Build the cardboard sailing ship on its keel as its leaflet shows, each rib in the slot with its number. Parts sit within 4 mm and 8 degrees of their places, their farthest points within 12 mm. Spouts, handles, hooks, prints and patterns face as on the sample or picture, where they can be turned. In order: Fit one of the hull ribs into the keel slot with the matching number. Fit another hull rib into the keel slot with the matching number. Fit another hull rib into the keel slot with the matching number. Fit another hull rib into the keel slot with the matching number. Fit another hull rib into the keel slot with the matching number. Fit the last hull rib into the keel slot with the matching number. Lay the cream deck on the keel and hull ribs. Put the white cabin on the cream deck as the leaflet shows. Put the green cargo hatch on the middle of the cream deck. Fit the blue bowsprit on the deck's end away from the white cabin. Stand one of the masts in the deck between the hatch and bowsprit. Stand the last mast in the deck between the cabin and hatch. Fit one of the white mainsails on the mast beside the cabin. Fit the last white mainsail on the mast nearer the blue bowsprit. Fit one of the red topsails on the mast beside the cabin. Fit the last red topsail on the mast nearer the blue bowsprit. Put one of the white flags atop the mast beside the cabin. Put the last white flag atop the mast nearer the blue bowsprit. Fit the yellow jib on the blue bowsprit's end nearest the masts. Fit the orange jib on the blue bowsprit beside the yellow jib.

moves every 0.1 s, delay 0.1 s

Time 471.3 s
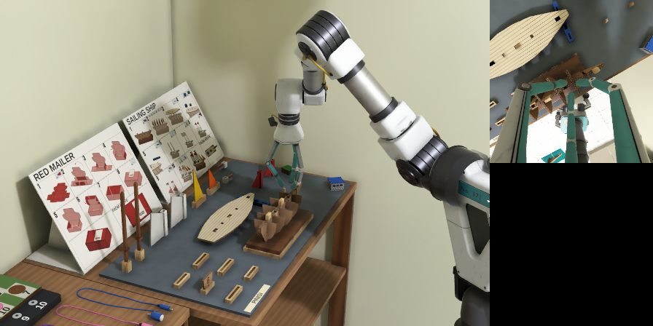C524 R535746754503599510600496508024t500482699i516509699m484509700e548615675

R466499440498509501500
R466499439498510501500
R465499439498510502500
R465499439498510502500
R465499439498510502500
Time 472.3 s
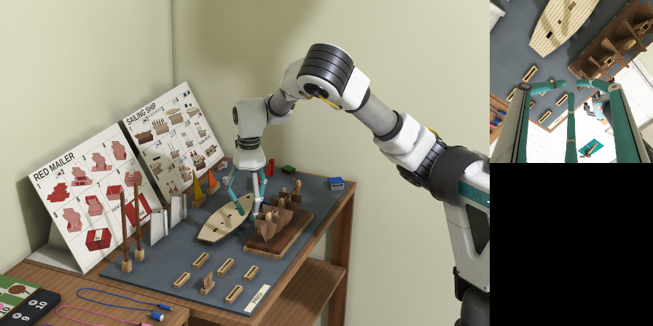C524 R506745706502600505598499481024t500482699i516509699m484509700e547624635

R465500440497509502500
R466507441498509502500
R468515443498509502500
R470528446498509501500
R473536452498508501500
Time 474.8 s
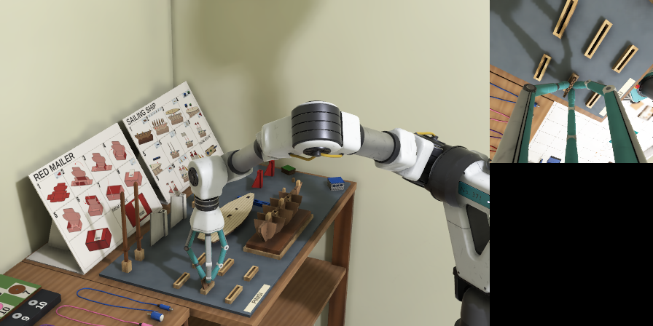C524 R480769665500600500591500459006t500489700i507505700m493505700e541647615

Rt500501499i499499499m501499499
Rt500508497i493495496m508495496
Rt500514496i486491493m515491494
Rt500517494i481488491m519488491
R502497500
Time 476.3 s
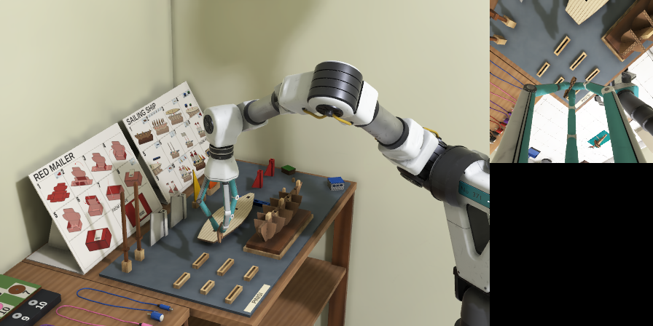C524 R490740681499600500599500483001t500491699i504504699m496504699e550628622

R539495563501472499500e499473552
R539498564501471500500e499475556
R540499563500471500500e501477559
R540499563500471500500
R540499563501471500500
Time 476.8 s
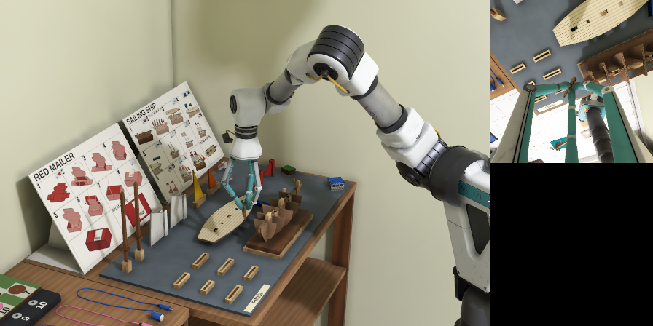C524 R505738707500600499597501523001t500491699i504504699m496504699e552615643

R540499563501471500500
R540499563501471500500
R540499563500471500500e503496554
R540499564501471499500e493506543
R539499564501471499500e486512536
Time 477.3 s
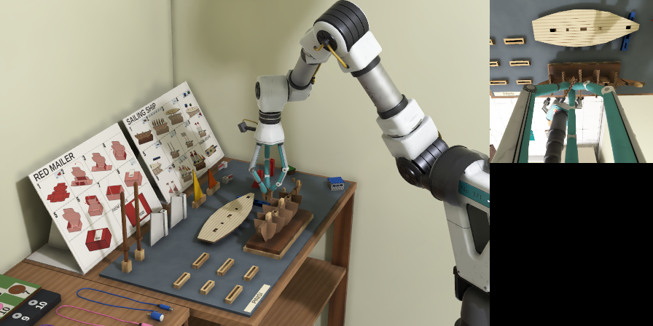C524 R521738733499600499581501559001t500491699i504504699m496504699e557608668

R539499563501470500500e493510543
R539498562501471500500
R537499558501473500500
R533499550501477500500
R524501535501483500500
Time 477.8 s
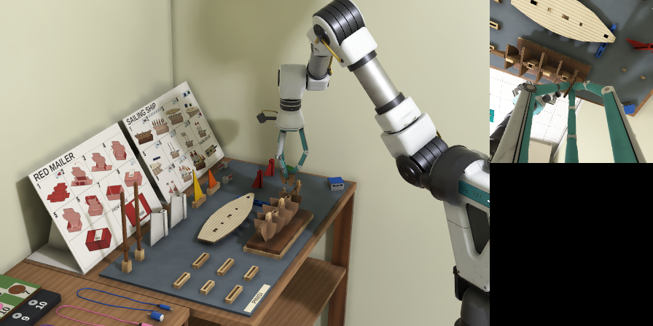C524 R536738758500600500551501586001t500491699i504504699m496504699e558609685

R514504521
R507510509500495500500
R503515503500498499500
R502513500
hold
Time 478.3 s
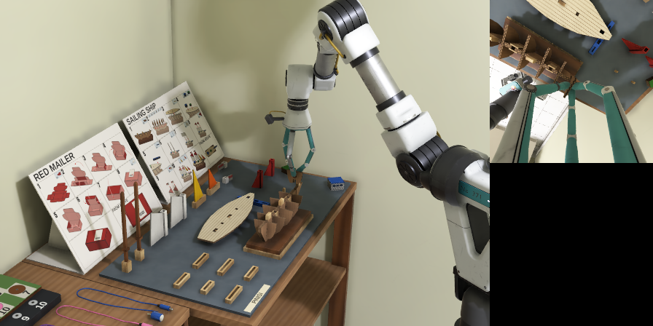C524 R541742765500600500540500591001t500491699i504504699m496504699e562610696

hold
hold
hold
hold
R502501500498500501500
R503504501497500502500
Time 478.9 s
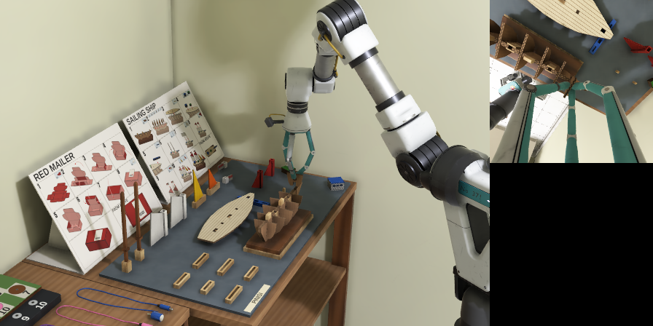C524 R541743765500600500540500591001t500491699i504504699m496504699e561611697

R503505501497500502500
R502505501
R502504500499500501500
R502505499
R502506499
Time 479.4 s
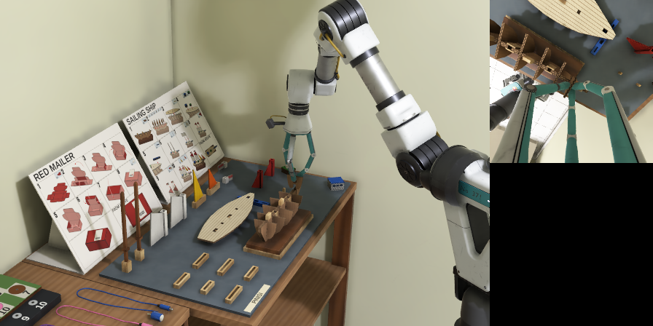C524 R541746765498600497540504591001t500491699i504504699m496504699e563611700

R502507500
R501509500
R501512500
R501512499
R501511499
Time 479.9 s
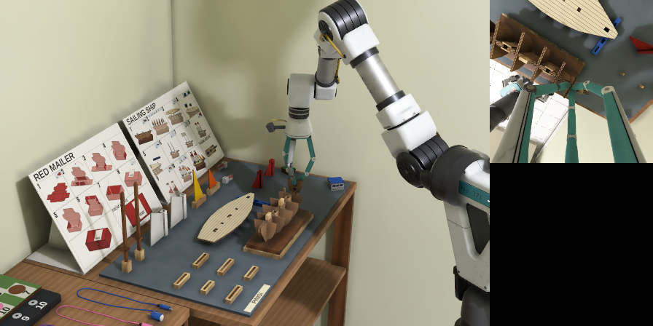C524 R541749765498600496540504591001t500491699i504504699m496504699e563612703

hold
hold
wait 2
Rt500511496i487491494m513491494
Rt500504499i496497498m505497498
Rt500499500i501500500m499500500
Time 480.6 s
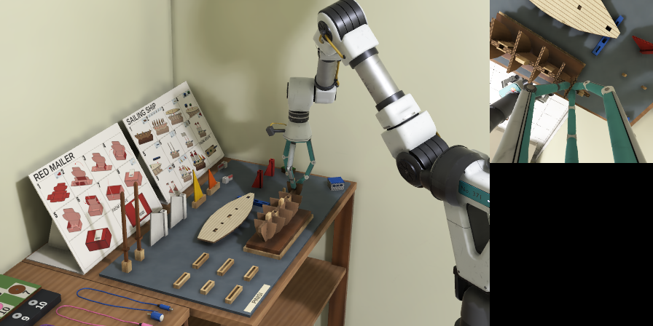C524 R541751765498600496540504591001t500491699i504504699m496504699e562613705

Rt500499500i501501500m499501500
Rt500498500i501501500m498501500
Rt500498500i502501500m498501500
Rt500494500i506503500m494503500
Rt500494500i508503500m492503500
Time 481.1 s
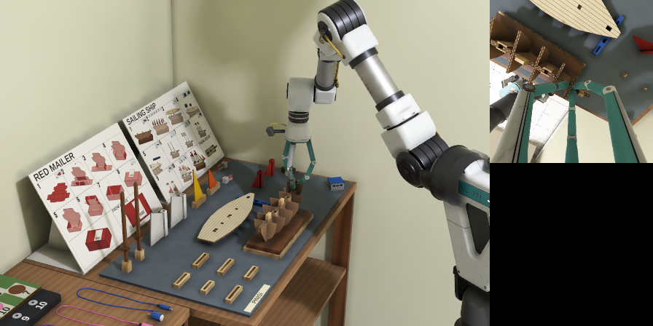C524 R541752765498600496540504591007t500488699i506506699m493506699e562614705

Rt500497500
Ri504501500
hold
R502497500
R502494500
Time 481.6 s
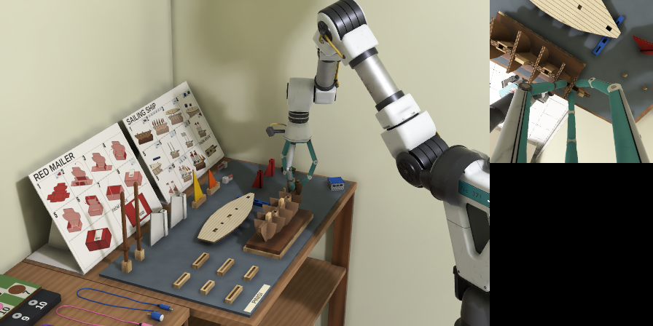C524 R541752765498600496540504591021t500483699i515509699m486509699e562614705

R502488500
R501483499e495500493
R501482498499500501500e494500492
R500484496497500501500e493502494
R499488493496501502500e493504498
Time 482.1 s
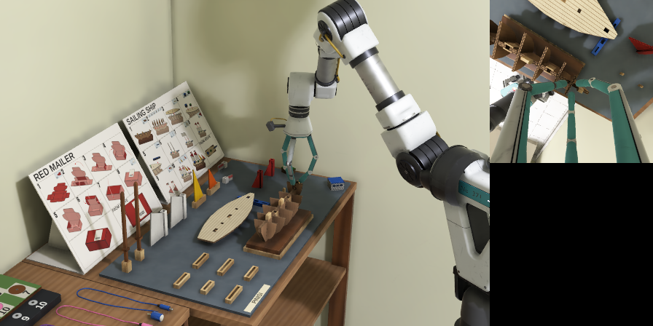C524 R541747765498600496540505591021t500483699i515509699m486509699e562612702

R499493492495501503500e493505501
R499498494e494506504
R500503496
R501506498
R501508499
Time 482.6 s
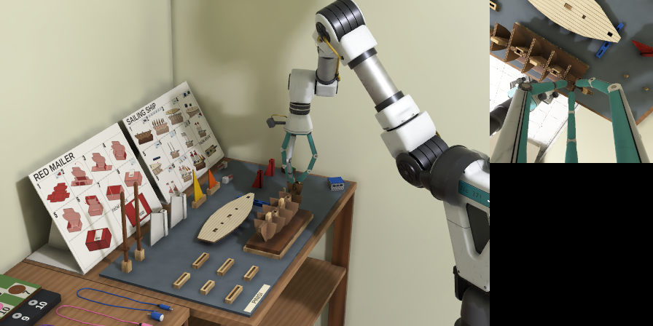C524 R540746763495599491541510591021t500483699i515509699m486509699e561612700

R501510499
R502512500
R502513500m499501501
R501514500
R501514499
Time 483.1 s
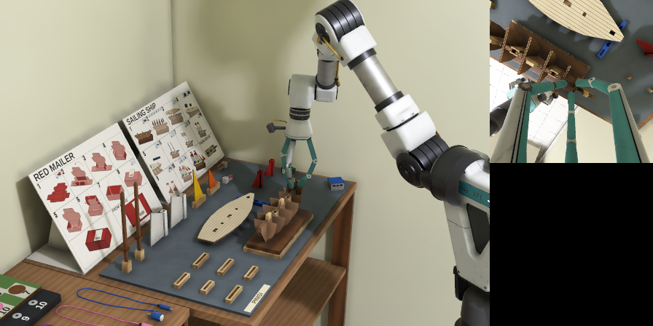C524 R540750763495599491541510591021t500483699i515508699m486508699e561614703

R501513499i501501501
hold
Rm499502502
Ri501502501
Ri501502502
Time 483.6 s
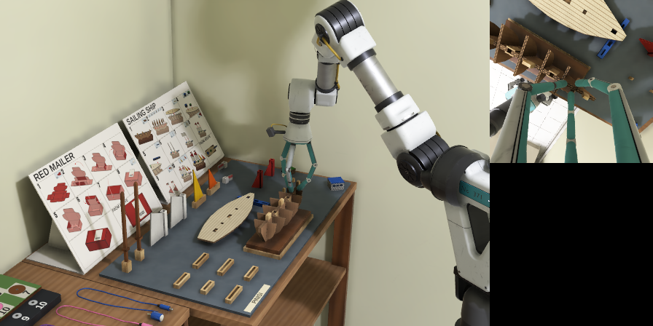C524 R540752763495600492541510591020t500483699i515507699m486507699e560615705

Ri501503502m498503503
hold
R501501500t500493501i508507502m492507503
R501492500499500500500t500488501i514511502m485511502
R496486499499502500500t500484500i522514500m477515501
R486482497500505500500t500483500i525515499m473517499
R471483494501510499500t500483500i515507499m485508499
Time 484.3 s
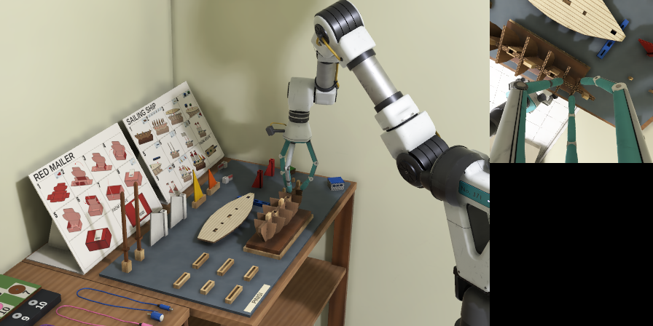C524 R539751763495599491541510590051t500471700i528518701m472517701e560615704

R454489491502515498500t500483500i510504500m491504499
R441494489503519498500t500484500i508504500m492503500
R434498488503521498500t500484500i511506500m489506500e456528473
R433504488503521498500t500484500i514508500m486508500
R434514488503521498500t500483500i515508500m486508500
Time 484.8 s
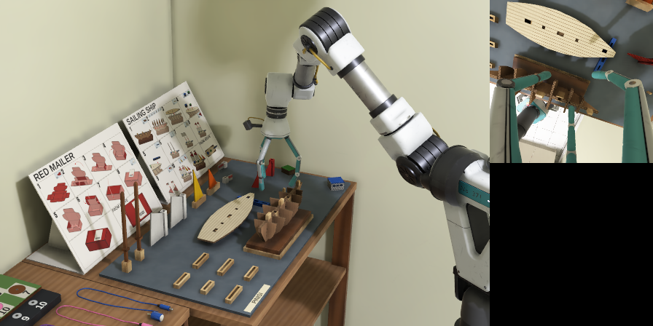C524 R521747760496600495559506580102t500443700i549529700m450529700e550619693

R438526489503520498500t500487500i512507500m489507500
R443537490503518499500
R452540491502515499500
R462535493502512500500
R475525495501509500500
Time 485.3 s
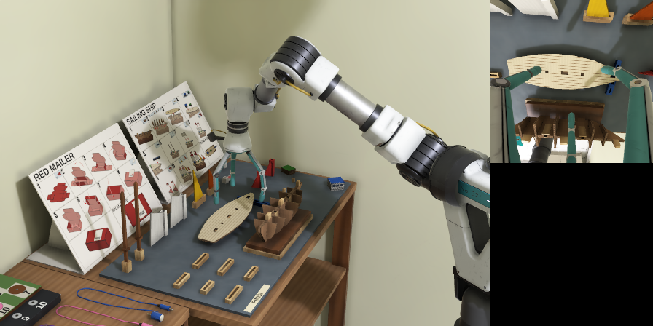C524 R496758756500600499578501562139t500424700i566538700m435538700e533635687

R487513497
hold
hold
hold
hold
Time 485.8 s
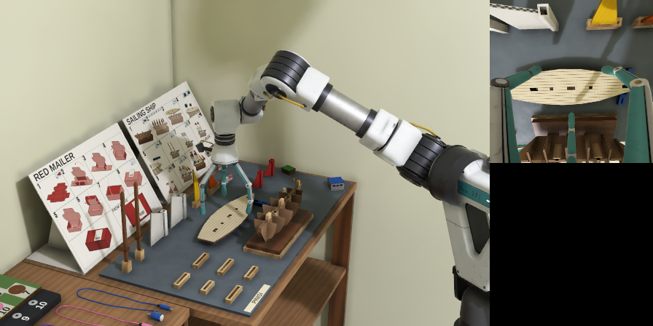C524 R489764755500600500583500556139t500424700i566538700m435538700e529641687

R500505498
R499511498
R500517498
R500518498t500501500i499499500m501499500
R501515499t500503500i496498500m504497500
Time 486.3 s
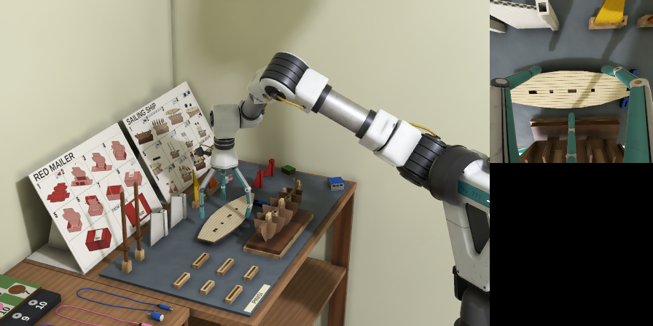C524 R488768755500600500583500556139t500424700i566538700m435538700e529643688

R501510499t500515501i481489501m519488501
R502506500t500501500i499499500m500499500
R502502500t500497499i504502499m496502499
Rt500495499i506505499m496503499
Rt500501499i499500499m501500499
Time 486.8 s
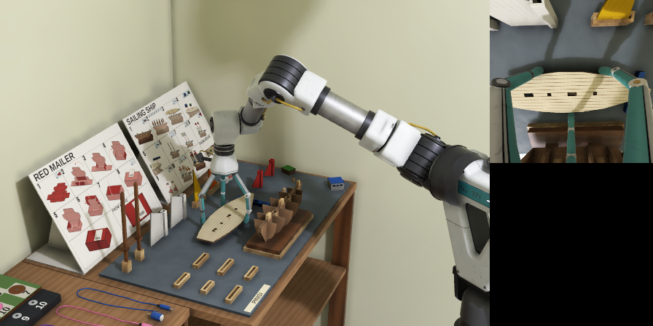C524 R488772755500600500583500556132t500427700i562535700m437536700e528645689

Rt500508500i492496500m508496500
Rt500513500i489494500m511493500
Rt500506500i489494500m501499500
Rt500512501i484492501m518488501
Rt500525500i470484499m539476498
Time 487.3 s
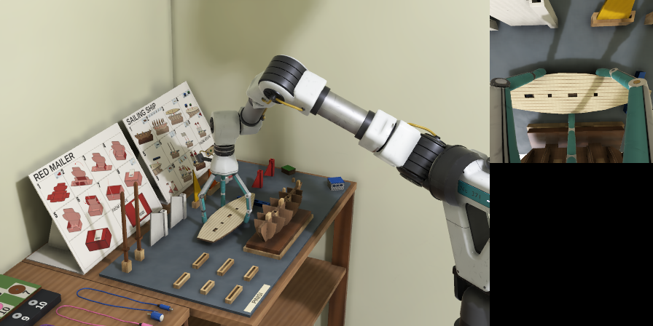C524 R488772755500600500583500556121t500434699i555531699m438536699e528645689

R501497499t500537497i458478494m556467492
R502489499i459483494
R505479498t500527497i461496494m551467493
R514463496t500519498i471517497m547462494
R524451493t499509500i481527500m537465498
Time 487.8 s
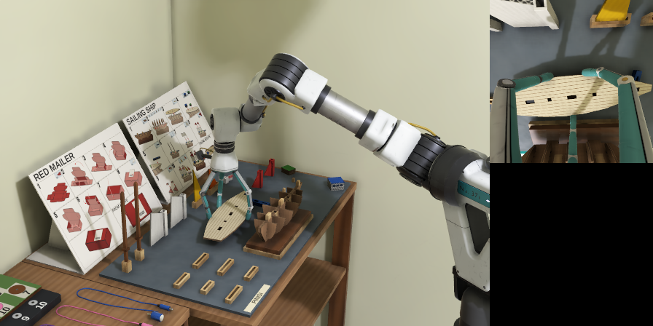C524 R489769755500600500583500556097t500451699i541508698m438541698e528643688

R535446490t499500501i491524501m529471501
R542448488t499494501i500518500m530479501
R540460489t498501500i492508499m543478500
R533473491t498517498i473496496m566468491e512483489
R520486495t498523498i465493495m572465488e504494495
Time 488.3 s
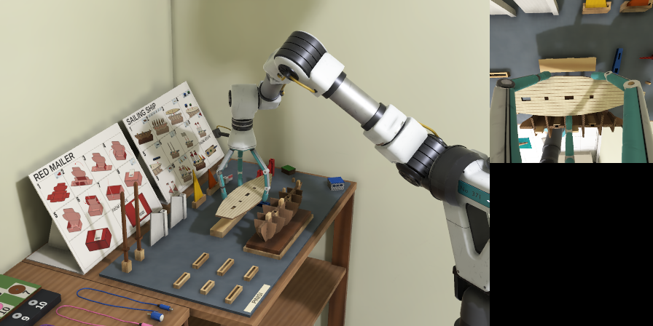C524 R502750751499600501583501556109t500446700i545527700m432533698e537628680

R510495497t498521498m561469493e499501499
R504498499500500500500t498520498i464499495m557469494e497504503
Rt498518498i464500495
Rt498517498i465501494
Rt498516499i465501495
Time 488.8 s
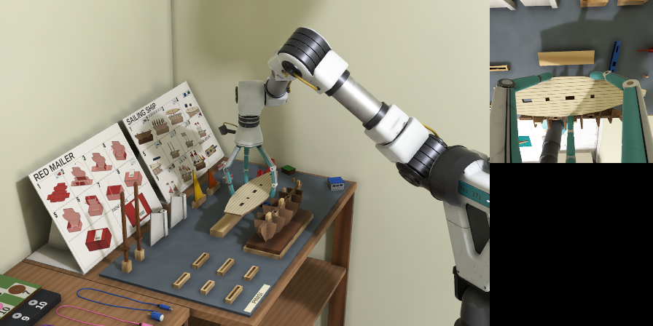C524 R506748750499600500583500556106t500449699i544525700m433536698e539625678

R504499499t498516499i465502495m558469494
R508499497t498515499m559469494
R514498495t498515498i465502494
R520498493501501500500t498515499m560470494
R527498490t498515499i465501494
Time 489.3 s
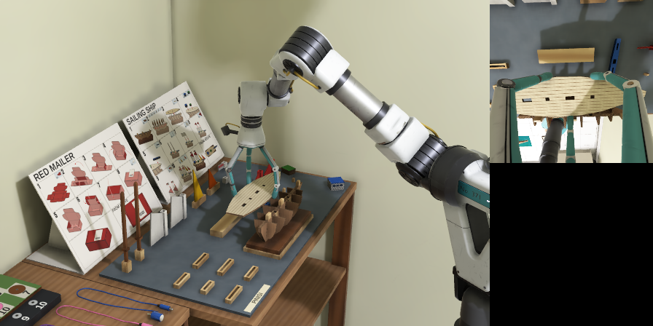C524 R508748749499600500583500556106t500449699i544526700m432536698e539624677

R534499488502501500500t498515499
R536499487t498515499m560470494
R533498488501501501500t498515499m560471494
R527498490501501500500t498514499i464500494
R520499493501501500500t498514499m561471494
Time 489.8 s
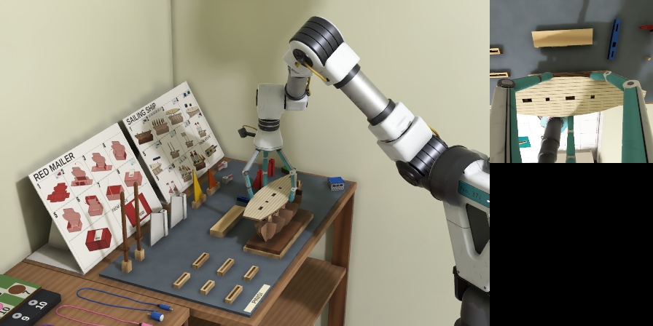C524 R520748745498600502584500554106t500449699i544526700m433537698e545618674

R514500495t498514499
R510502497t498514499
R507503498t498514499
R504504498t498514499m561471494
R502505499t498514499
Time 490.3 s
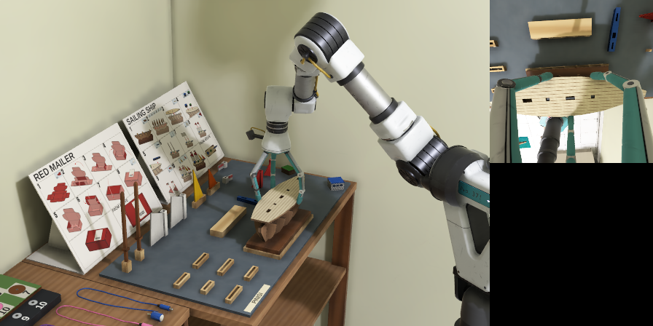C524 R525749743499600503584499554106t500449699i544526700m433537698e548616673

R501506499t498514499
R502508500t498514499m561471494
R502511500t498514499i463500494
R502511500t498513499m561472494
R502510500t498513499
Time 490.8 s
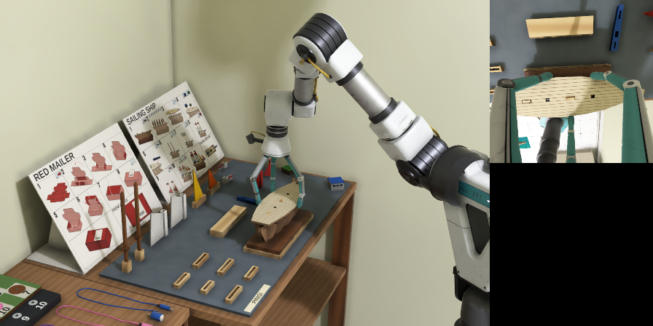C524 R525752743499600503584500554106t500450699i544526700m433538698e547616675

R502508500t498513499
Rt498513499
Rt498513499m562472494
Rt498513499
Rt498513499
Rt498513499
Rt498513499i463499494m562472494
R502500500t498513499
R502498500t498510500i475493497m547479499
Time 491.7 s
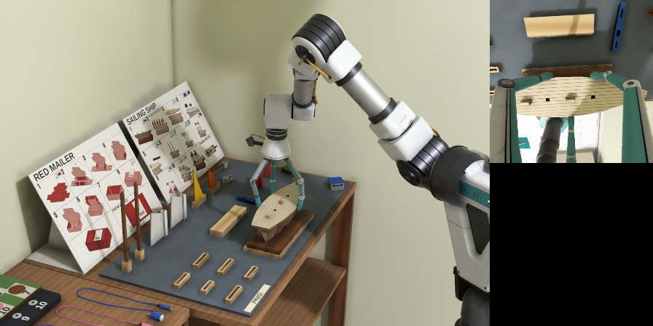C524 R525754743499600503584499554106t500450699i544526700m434538698e546617676

Rt499503500i490500500m516493502
Rt500499500i500501500m499500500
Ri501502500m499501500
Rt500499500i501502500m499501500
Rt500498500i501502500m499501500
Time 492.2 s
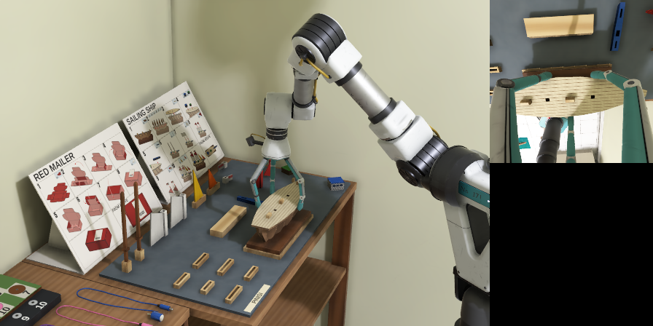C524 R525754743499600503584499554111t500447699i546526700m431539698e546617676

Rt500493500i506505500m497503501
Rt500481500i515510499m494505501
Rt500481500i516510499m493505501
Rt500489500i510506499m497502500
R501497499t500506500i496498500m505497501
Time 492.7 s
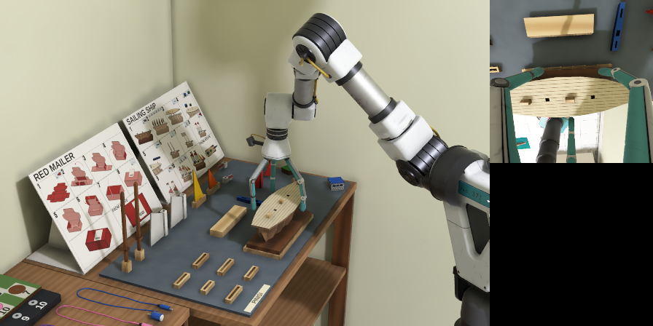C524 R525754743499600503584499554143t500427699i562536699m423545699e547617676

R502489500t500513500i489494500m511494500
R503480502500501500500t500512500i489493500m511493500
R509477510500502500500t500512500i490494500m510494500
R517481521500503500500t500512500i490493500m499500500e499501507
R527488536500505500500t500512500i489494500e499504525
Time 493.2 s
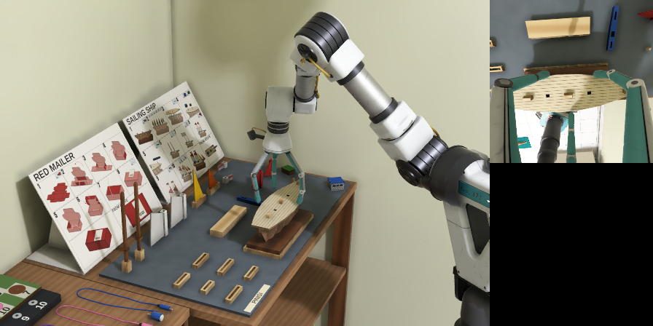C524 R526749744499600503585499553110t500445699i549528699m437536699e548616674

R536494548499507500500t500512500i490494500e499507538
R542498556499508500500t500512500i490494500e500510548
R545499560499508500500t500501500i499499500m503499500e501513551
R545500560500508500500t500508498i489493498m517491501e495521548
R545499560500508500500t500503500i498499500m502499500e491527546
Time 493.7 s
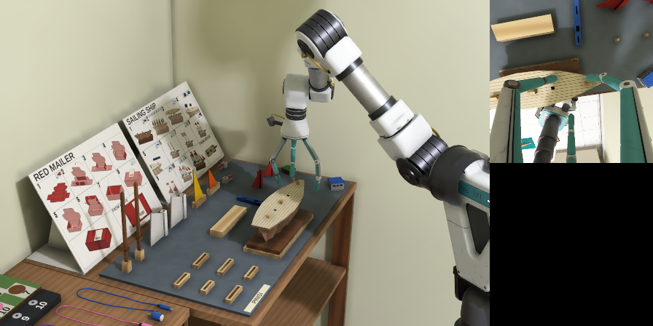C524 R541747765499600502590500544093t500459699i536521699m434538699e549617687

R545499560500509500500t500504501i496498501m502499500e493529548
R545499561500509499500t500500501m502498499e492534549
R546500561500509499500t500501500m510494500e493538551
R545503560500508499500i499500500m511494500e496542552
R543513557500508500500m511494500e496550554
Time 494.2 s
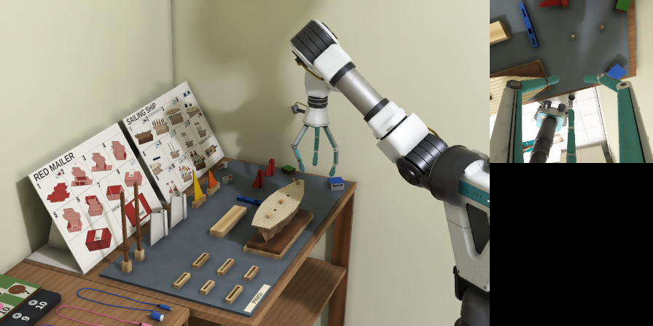C524 R559747789500600501594500533076t500464699i531518700m446531699e547628706

R541524554500507500500m510494500e502553556
R538536550500507500500m510494500e506555554
R535543545500506500500m510494500e508560551
R529542537500505500500m510494500e508557543
R523534528501504500500t500507499i492495498m507496499
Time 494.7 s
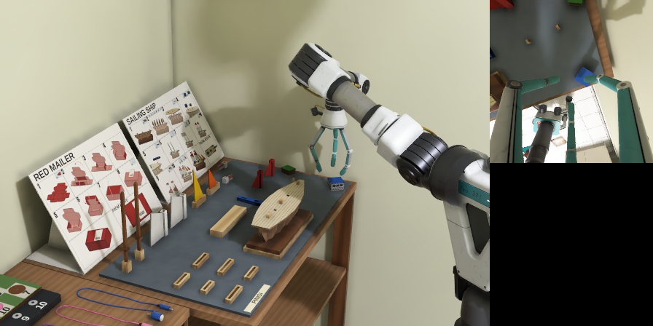C524 R574759810500600499597500523064t500464699i531518700m462522699e548647727

R514521517t500519495i476486493m520488495
Rt500498500i502501500m502499500
Rt500491502m498501502
hold
R501499499
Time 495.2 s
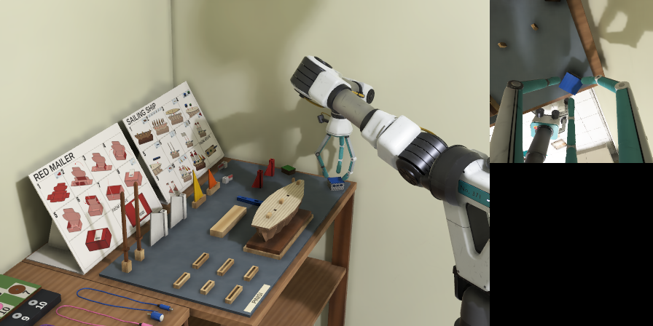C524 R579767816500600500598500521055t500466699i528517699m470517699e550658735

hold
R500502499
R499508499500501500500
R499514500
R499517500
R500516500t500502500i498498500m503498500
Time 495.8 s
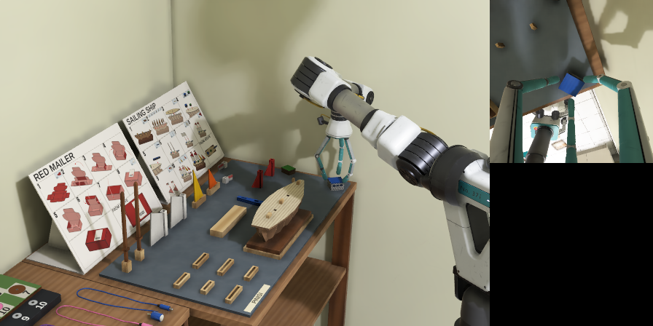C524 R578769816500600500598500520058t500465699i530518699m470517700e550659735

R501513499t500507499i492495499m509495498
R501509498t500502500i498499500m502499500
Rt500499500i501501500m498501500
R501501499i503502501m496503501
hold
